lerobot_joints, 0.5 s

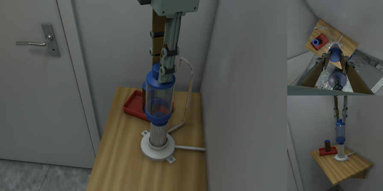R joints -37 46 61 1 74 -168, 796 573 342, -2 0 -100, 42 -91 -1, 43. Torso joints 143. Camera 812 84 711, -9 72 -69, 99 12 0
{"j1.pos": -36.6, "j2.pos": 45.8, "j3.pos": 60.9, "j4.pos": 0.6, "j5.pos": 74.2, "j6.pos": -168.2, "grip.pos": 24, "t1.pos": 143.2}

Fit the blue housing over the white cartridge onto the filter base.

{"j1.pos": -36.6, "j2.pos": 45.8, "j3.pos": 62.3, "j4.pos": 0.2, "j5.pos": 71.8, "j6.pos": -168.0, "grip.pos": 18, "t1.pos": 143.4}
